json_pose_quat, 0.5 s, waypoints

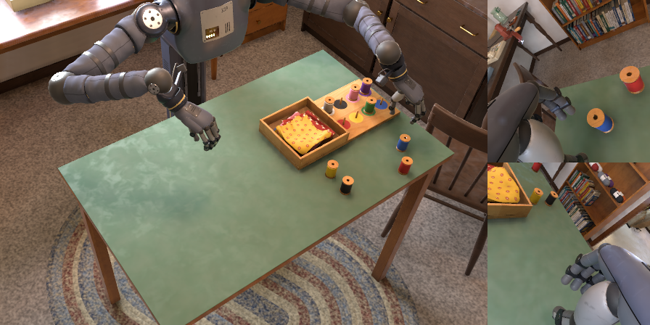R 472 -275 173, 7 5 -100, 81 57 9, 29, tips 15 25 124, 21 69 125, 4 69 125, -13 70 121, -27 72 110. L 680 343 120, 0 0 -100, -89 -46 0, 52, tips 15 -13 124, 24 -80 126, 7 -81 126, -10 -40 66, -21 -39 59. Base. Camera 1394 -838 1310, -52 40 -75, 57 82 4
{"right": {"position": [0.472, -0.275, 0.173], "rotation": [0.022, 0.460, 0.887, 0.039], "gripper": 0.029, "thumb": [0.015, 0.025, 0.124], "index": [0.021, 0.069, 0.125], "middle": [0.004, 0.069, 0.125], "ring": [-0.013, 0.070, 0.121], "little": [-0.027, 0.072, 0.110]}, "left": {"position": [0.680, 0.343, 0.120], "rotation": [0.000, 0.854, -0.521, -0.002], "gripper": 0.052, "thumb": [0.015, -0.013, 0.124], "index": [0.024, -0.080, 0.126], "middle": [0.007, -0.081, 0.126], "ring": [-0.010, -0.040, 0.066], "little": [-0.021, -0.039, 0.059]}, "base": [0.000, 0.000, 0.000]}

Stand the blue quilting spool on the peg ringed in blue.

{"right": {"thumb": [0.015, 0.024, 0.124]}, "left": {"position": [0.721, 0.340, 0.088], "rotation": [0.001, 0.856, -0.517, -0.002], "index": [0.024, -0.080, 0.125], "ring": [-0.010, -0.040, 0.065], "little": [-0.022, -0.039, 0.059]}}
